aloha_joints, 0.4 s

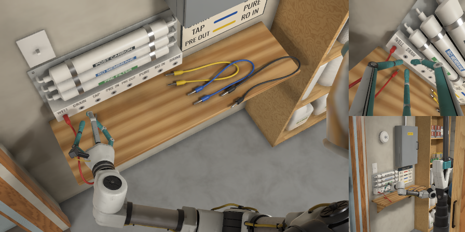R joints 22 -11 -53 83 -51 -73 140, 667 114 897, 91 -14 -38, -4 -97 26, 26, tips 0 -19 199, 17 10 200, -17 9 200. Torso joints 355. Base. Camera 60 162 2092, 37 -21 -90, -49 -87 0
[0.391, -0.187, -0.931, 1.455, -0.884, -1.273, 2.450, 0.15, 0.000, -0.019, 0.199, 0.017, 0.010, 0.200, -0.017, 0.009, 0.200, 0.355, 0.000, 0.000, 0.000]

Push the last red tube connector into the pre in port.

[0.449, -0.259, -0.875, 1.342, -0.789, -1.528, 2.375, 0.15, 0.000, -0.019, 0.199, 0.017, 0.010, 0.199, -0.017, 0.010, 0.199, 0.354, 0.000, 0.000, 0.000]
